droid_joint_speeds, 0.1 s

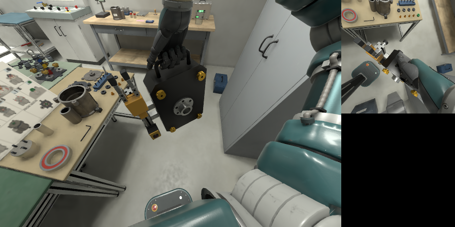R joints 131 46 -96 106 125 -100 52, 384 -112 1239, -57 -7 -82, 80 19 -57, 0, tips 55 100 78, 23 52 64, 5 47 60, -12 45 56, -28 42 59. Torso joints 707. Base. Head -17 52. Camera 133 -29 1420, 58 -17 -79, -29 -96 0

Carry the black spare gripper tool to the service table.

[0.00, 0.00, 0.00, 0.00, 0.00, 0.00, 0.00, 1.00, 0.000, 0.000, 0.000, 0.000, 0.000, 0.000, 0.000, 0.000, 0.000, 0.000, 0.000, 0.000, 0.000, 0.000, 0.000, 0.000, 0.010, -0.004, 0.00, 0.00, 0.00]
